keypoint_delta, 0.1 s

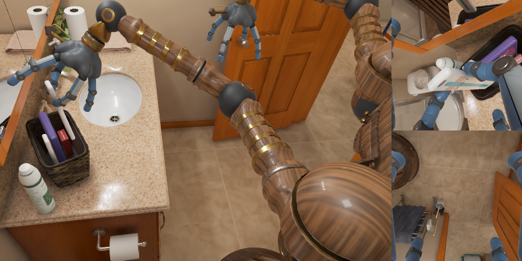R 204 619 1080, 0 100 0, 52 0 85, 195, tips 0 -110 179, 109 0 179, 0 109 179, -109 0 179. L -363 584 668, -59 71 -40, -56 0 83, 36, tips 0 29 178, 116 0 177, 0 -27 179, -116 0 177. Camera 951, 6 72 69, 100 -8 0

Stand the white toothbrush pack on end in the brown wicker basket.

R500500500499500500499500500 L501506500505498487489498511t500488494i500500500m500517491r499500499
